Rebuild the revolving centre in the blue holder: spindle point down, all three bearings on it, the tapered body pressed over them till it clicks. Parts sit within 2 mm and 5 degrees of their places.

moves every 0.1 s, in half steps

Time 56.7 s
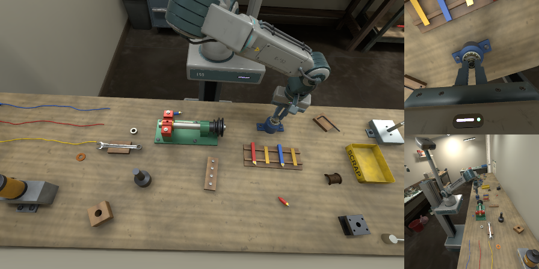C561 R582645354500600501405500532012e499555360

R500526500
R500528500
R500530500
R500528500
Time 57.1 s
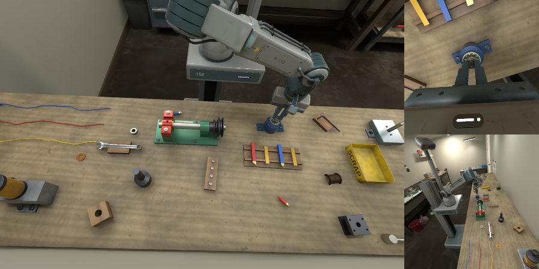C561 R582646354501600500405501532012e500555360

R500516500e495514493
R500504500
R500502500
hold
hold
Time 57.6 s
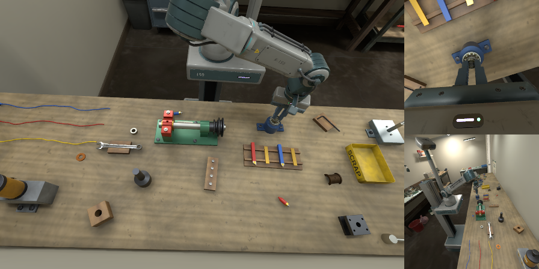C561 R582646354500600501405500532012e499556359

R489480496498500500540
R473460489494502501540
R444454476489504504532
R420464467483508507500e444460548
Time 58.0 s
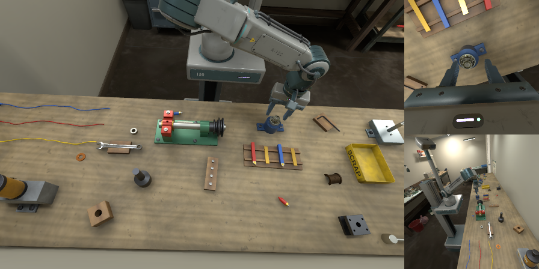C561 R576640351499600496406500533052e495551364

R406474459481510508500e439464553
R402482458479508508500e441468554
R400490457479508508500e448472555
R400494457480508510500e451476553
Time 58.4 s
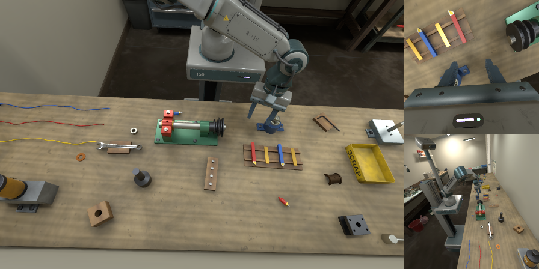C561 R556636343493598482408500539056e482544376

R400496459478510511500e457480549
R402498458478510511500e462484546
R402502458480508510500e466486545
R402502456480508512500e469490541
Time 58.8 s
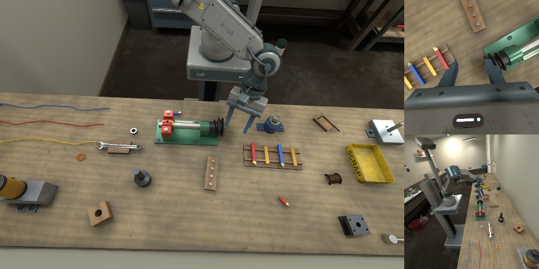C561 R535635334484593468411500545056e473540386

R402502458480508512500e471494536
R402504458480510512500e472498532
R402506458480510512500e473502528
R402506458480508512500e472508524
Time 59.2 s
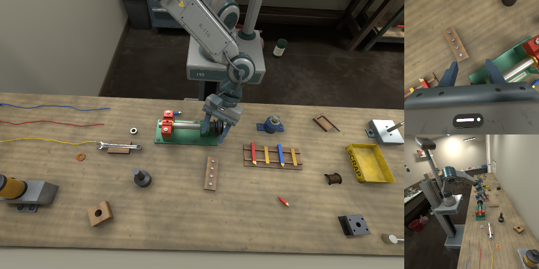C561 R517636326475587458414500551056e467540393

R402506460480508512500e471512520
R402508460480510512500e473516516
R402510458480510514500e473520509
R404510458480508514500e473526505
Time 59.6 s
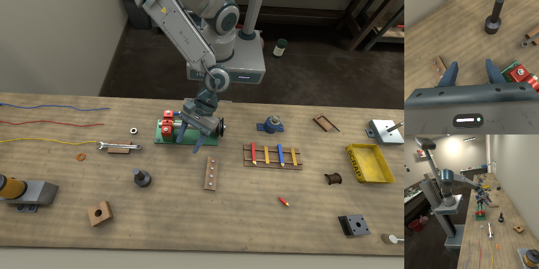C561 R493638316463577447418500557056e462543397

R404512458480508514500e470530504
R404514460480508514500e472536502
R409520461482508514500e471542498
R418524465484508513500e472546493
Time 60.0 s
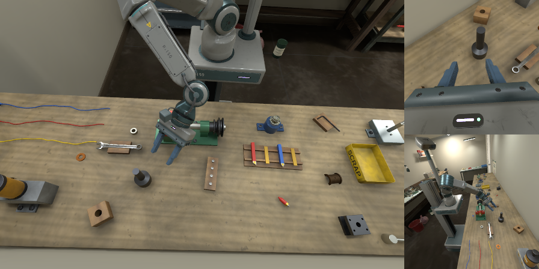C561 R476641308454566441421500561056e455551397

R438526474487506509500
R462526483491504506500
R484518493
hold
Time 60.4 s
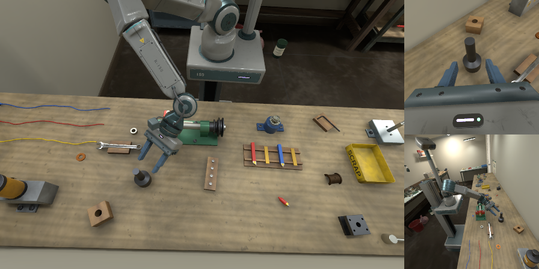C561 R464646303448559438423500564056e452558395

R500500502
hold
hold
hold
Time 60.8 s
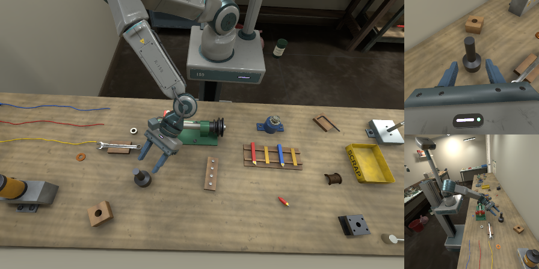C561 R464647303448559438423500564056e452558395

R491508487
R481516475
R475522468
R478522470
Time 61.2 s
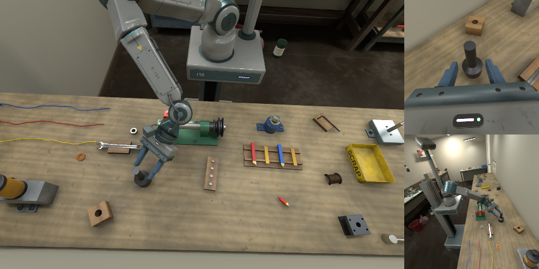C561 R460650298448559438423500564056e452561393

R478522474500500502500e493528487
R481520475
R489512486
R497504495
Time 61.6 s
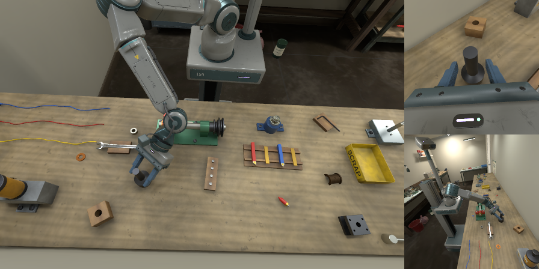C561 R457653294448558438423499564056e451565391

hold
hold
R500500502500500500460
R500500502500500500460
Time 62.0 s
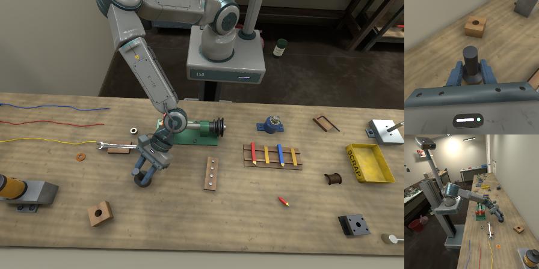C561 R457653294447558438423499564023e451565391

R500500500500500500465
hold
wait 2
R508480500
R521462504500498500500
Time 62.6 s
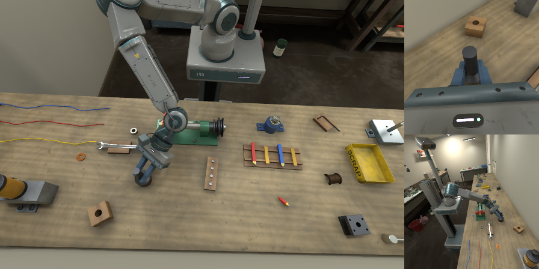C561 R458652294448559438423500564023e451565391

R551448510500496500500e517462505
R579448519498494500500e522464498
R598456521498494500500e528468488
R602464522498494500500e533472481
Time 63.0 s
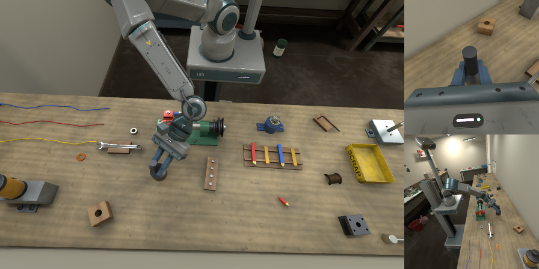C561 R472643298450559436421500561023e456557390

R603472526500492500500e535474479
R604474528500492500500e536478475
R604474532498492500500e539480472
R604476532498492500500e541484469
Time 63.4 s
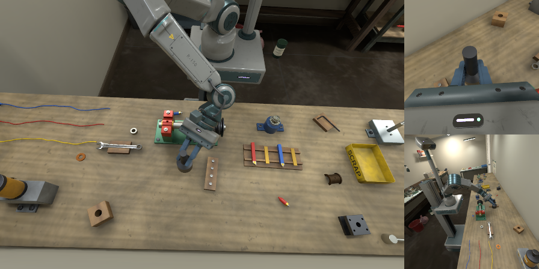C561 R496638305454559433417500556023e463552385

R603478535500492500500e545486469
R603480537500494500500e548488466
R604480539498494500500e552490463
R604480539498492500500e556490462
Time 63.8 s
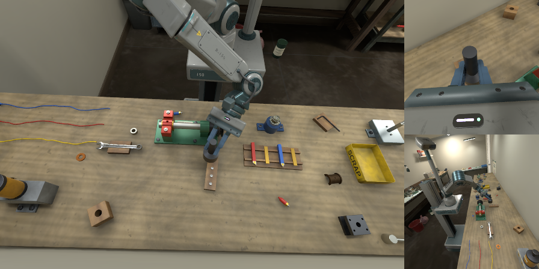C561 R518634312457559431415500552023e473550378

R600480541500492500500e558490464
R600482543500492500500e562492463
R599482546500492500500e566496464
R599484546498492500500e572496463
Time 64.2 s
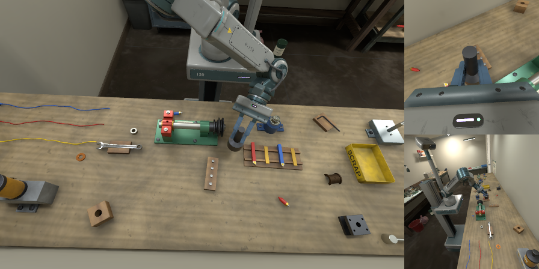C561 R538631322462559429412499547023e485548370

R597484548498492498500e577498466
R598484550500492498500e580500470
R596484552500492500500e587496475
R596484552500492500500e604476491
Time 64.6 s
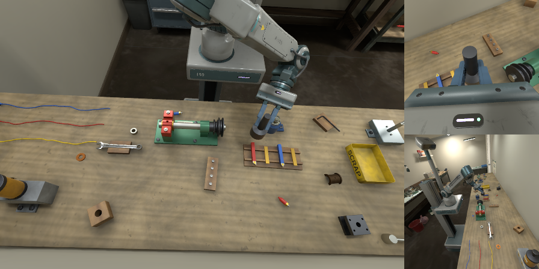C561 R556628331465559427410500543023e502547364

R594486555500492500500e608468501
R593486557500492500500e611464513
R593488557500492500500e609472515
R593490557498492498500e609472525
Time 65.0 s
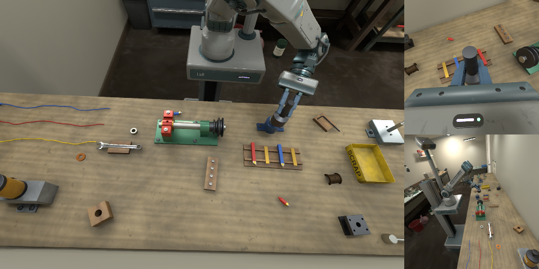C561 R579626344470559425407499537023e525541365

R587496558500492498500e600488523
R578500556500494500500
R560510543500494500500e574506512
R540516527e556498517
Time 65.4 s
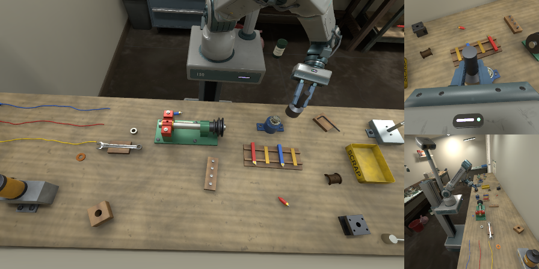C561 R594628354474559424405500533023e544540368

R519510515e531496514
Re511496506
hold
hold
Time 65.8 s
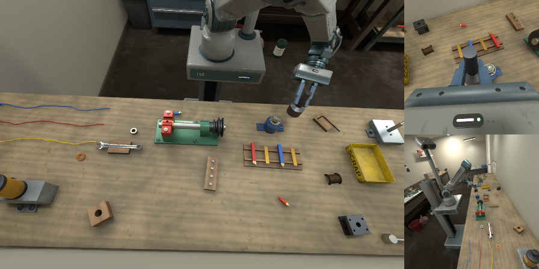C561 R595629355474559424405500532023e548539370

R475500495
R453502489498500502500
R442504487
R451508491
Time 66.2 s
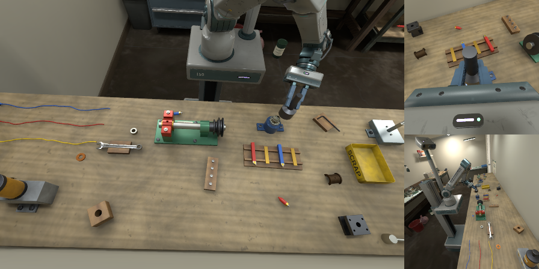C561 R587630353473558423405499532023e543537370

R460516494e474506491
R468524494e487516484
R481532496
R492534500
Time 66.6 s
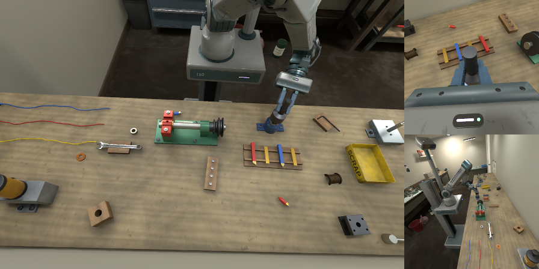C561 R580636351473558423405499532023e540540367

R500530502
R500526502
R498524502502500500500
R498524502504500499500
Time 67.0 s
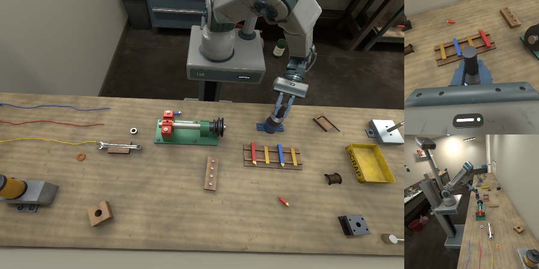C561 R581641352473558423405499532023e543544364

R498528502508500498500
R498538502512500498500e493526483
R498536502
hold
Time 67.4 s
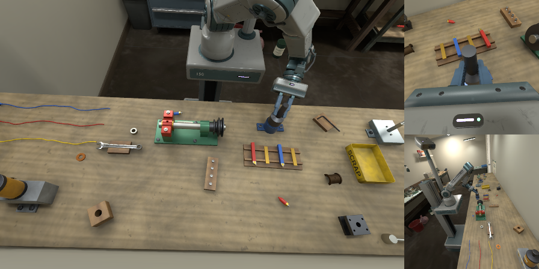C561 R581642352474558423405500532023e543546363

R502500498500500500500
hold
hold
hold
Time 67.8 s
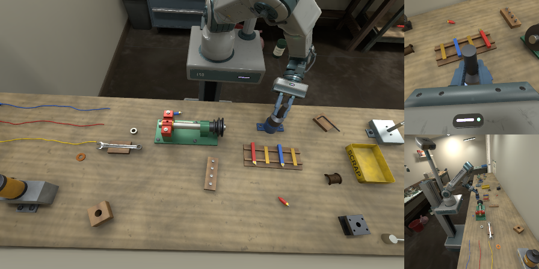C561 R581642352474558423405500532023e543545364

hold
R502502498502500500526
hold
hold
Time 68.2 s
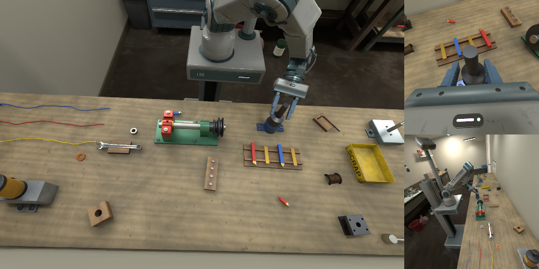C561 R581642351474559423405500532049e543545364

hold
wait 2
R505490517500500500531
R511476536e514488509
R519462555e522480518
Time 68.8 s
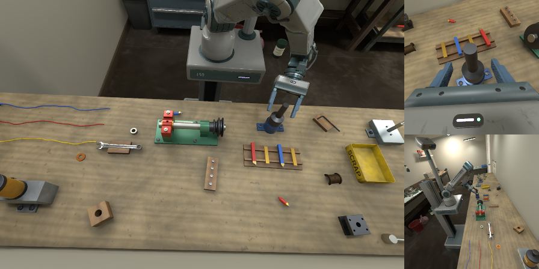C561 R582640353474559423405500532078e544544365

R521456563e528472529
R523454567e537452552
R521456563e534450558
R516466550
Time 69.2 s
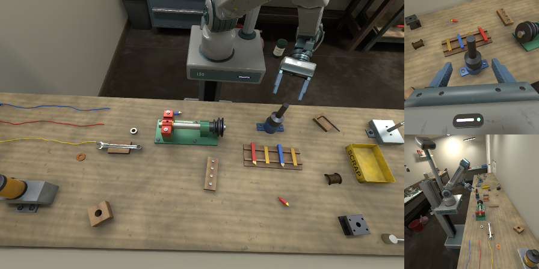C561 R586631366474558423405500532080e551535374

R511476533
R505488515
hold
R500500500
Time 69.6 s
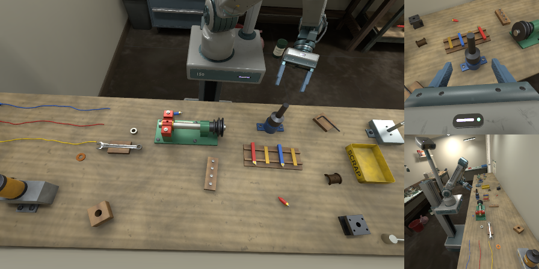C561 R588627373474558423405500532080e553533378

hold
hold
hold
hold
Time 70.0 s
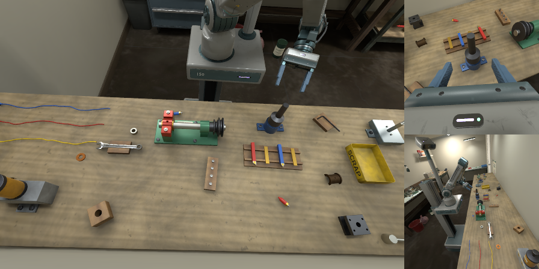C561 R588627373473558423405500532080e553533378

hold
hold
hold
hold
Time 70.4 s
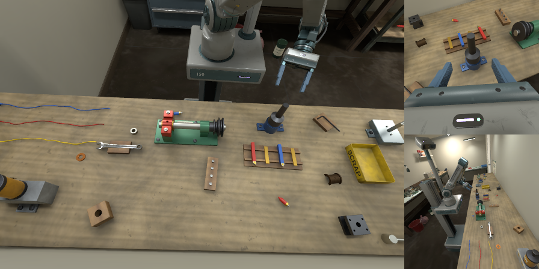C561 R588627373473558423405500532080e553533378

done
